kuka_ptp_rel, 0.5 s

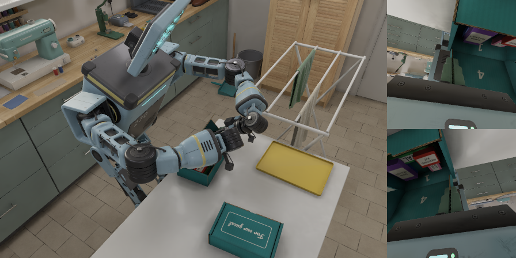R joints 122 23 -98 82 -47 108 62, 425 -114 146, -67 -1 -74, 0 -100 1, 2. L joints 117 16 -101 72 -38 110 61, 413 81 119, -82 -2 -57, 2 -100 0, 2. Torso joints 416. Base. Camera 848 -809 998, -40 64 -66, 87 50 -4

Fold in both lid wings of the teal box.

R: PTP_REL {A1 -0.63, A2 -1.36, A3 -1.95, A4 -3.87, A5 2.22, A6 1.44, A7 -1.60}
R: GRIP(0.0)
L: PTP_REL {A1 -0.87, A2 -1.44, A3 -1.81, A4 -3.80, A5 2.28, A6 1.85, A7 -0.80}
L: GRIP(0.0)
